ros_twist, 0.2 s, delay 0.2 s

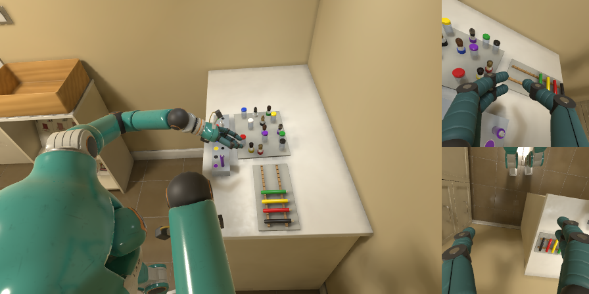R 336 -79 1080, 0 0 -100, 0 100 0, 126, tips 0 -75 146, 12 74 147, -12 74 147. L 506 327 953, 81 -18 -56, 1 -95 32, 21, tips 0 20 145, 12 -19 146, -12 -19 146. Base. Camera 367 -309 1670, 8 66 -75, 98 -20 -7

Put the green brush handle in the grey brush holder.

right_twist: {linear: {x: 0.000, y: 0.000, z: 0.000}, angular: {x: 0.00, y: 0.00, z: 0.00}}
right_gripper: {position: 0.126}
right_thumb: {thumb_x: 0.000, thumb_y: 0.000, thumb_z: 0.000}
right_index: {index_x: 0.000, index_y: 0.000, index_z: 0.000}
right_middle: {middle_x: 0.000, middle_y: 0.000, middle_z: 0.000}
left_twist: {linear: {x: 0.118, y: -0.186, z: -0.056}, angular: {x: 0.01, y: 1.12, z: -0.20}}
left_gripper: {position: 0.021}
left_thumb: {thumb_x: 0.000, thumb_y: 0.000, thumb_z: 0.000}
left_index: {index_x: 0.000, index_y: 0.000, index_z: 0.000}
left_middle: {middle_x: 0.000, middle_y: 0.000, middle_z: 0.000}
cmd_vel: {linear: {x: 0.000, y: 0.000}, angular: {z: 0.00}}
